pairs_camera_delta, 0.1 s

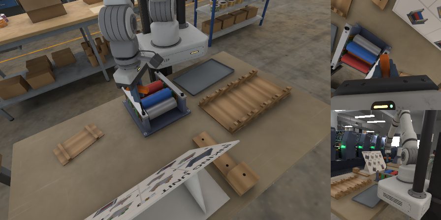R -87 -46 542, 9 67 74, -32 72 -62, 17. Base. Camera 552, -9 -68 -73

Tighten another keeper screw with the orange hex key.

position x=+0 y=+0 z=+0 rotation rx=+0.8 ry=+9.0 rz=+9.4 grip=-17 | base forward=+0 left=+0 turn_left=+0.0
